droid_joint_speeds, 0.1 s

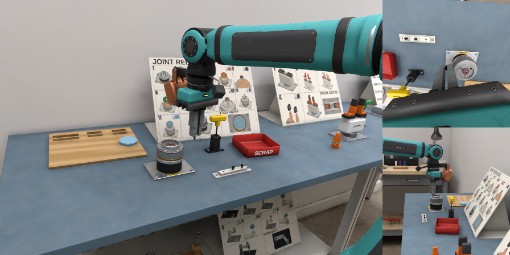R joints -13 -18 116 0 83 2, 455 92 971, 0 -1 -100, -20 98 -1, 7. Camera -116 491 1258, 77 -52 -37, -53 -84 8

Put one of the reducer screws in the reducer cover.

[-0.16, 0.22, -0.16, 0.01, -0.05, 0.33, 1.00]
